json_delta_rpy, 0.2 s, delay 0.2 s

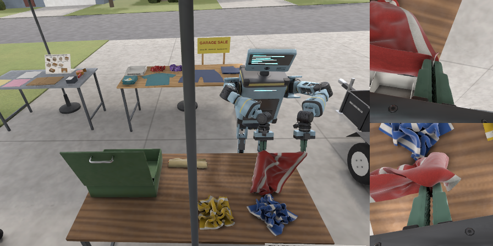R 640 -121 311, 37 0 -93, 1 -100 0, 6. L 639 126 315, 38 2 -92, 1 100 2, 2. Base. Camera 1730 -520 1265, -83 -6 -56, -4 100 -5

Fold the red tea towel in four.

{"right": {"position": {"x": -26.6, "y": -0.1, "z": -28.5}, "rotation": {"roll": 0.0, "pitch": 2.6, "yaw": 0.1}, "grip": 0.04}, "left": {"position": {"x": -26.9, "y": -0.1, "z": -29.0}, "rotation": {"roll": -0.1, "pitch": 2.6, "yaw": 0.0}, "grip": 0.00}}
